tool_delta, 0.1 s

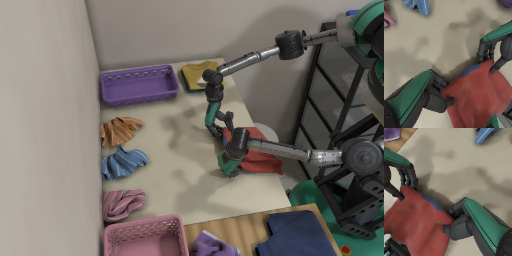R 134 975 984, 69 71 -17, -72 62 -32, 10, tips 15 35 124, 21 60 126, 4 59 125, -12 59 121, -28 59 109. L 161 970 840, 56 72 41, 80 -61 -3, 11, tips 15 -34 124, 21 -60 125, 4 -60 125, -13 -60 121, -28 -61 110. Base. Camera 1772, 0 69 72, 100 0 0

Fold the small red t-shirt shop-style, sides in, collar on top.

R499504494499500500510t500496500i499505498m500504500r500504500l500506500 L500495494502500501512t500506500i500495499m500495500r500495500l500494500 B500500500
